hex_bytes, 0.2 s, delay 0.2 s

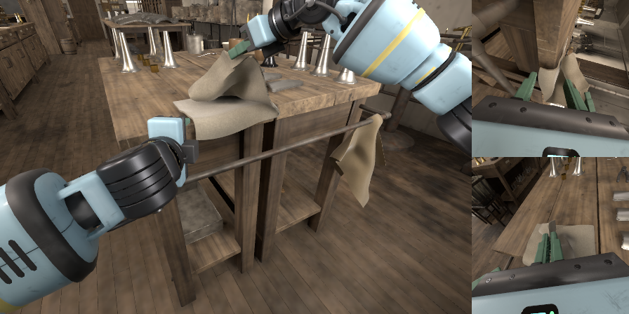R 0 84 571, -68 48 56, 63 -2 78, 4. L -106 220 409, 4 25 97, 2 -97 24, 54. Camera 1080, 0 55 83, 100 0 0

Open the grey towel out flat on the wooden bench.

8398577E67C680C829F827EA80084580080080082B
